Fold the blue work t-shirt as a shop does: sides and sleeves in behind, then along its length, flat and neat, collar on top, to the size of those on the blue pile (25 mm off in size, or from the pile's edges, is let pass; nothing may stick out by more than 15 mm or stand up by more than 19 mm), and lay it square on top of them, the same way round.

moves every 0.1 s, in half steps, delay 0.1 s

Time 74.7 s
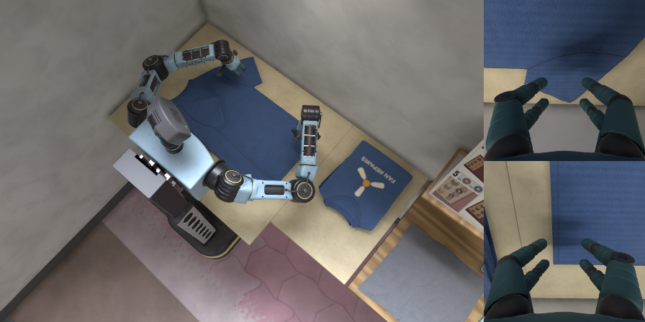C570 R531902414496600496424500565050t518467632i519533631m481532631r481468631e519860342 L453901506517597520424500565049t519533631i519468631m481467631r481533631e369857482

hold
R500504502 L502504506
R502508504498500502500 L508508514502500498500
R504512506496500502500 L514512522
R506514508494500504500 L518514528504500496500
R506516510494500504500 L520516534
R506518510494500506500 L522518536504500496500t500499500m500501500r500499500
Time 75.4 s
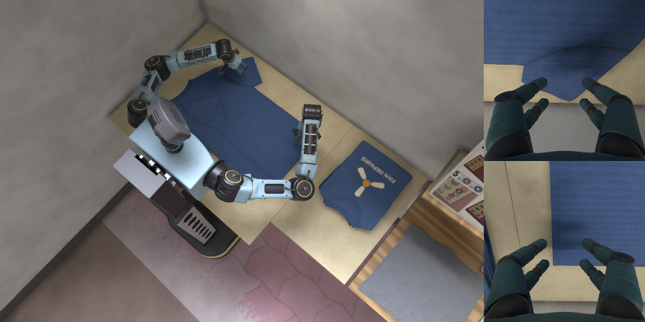C570 R532903415495600494424500565050t518467632i519533631m481532631r481468631e519860344 L456903510517596521424500565049t519533631i519468631m481467631r481533631e371858482

R508520510494500506500 L524520538506500496500
R508520512492500506500 L526522540506500496500
R508522512492500504500 L526524542506500494500
R508524514492500504500 L526524544506500494500i500501500
R508526514492500506500 L526524544
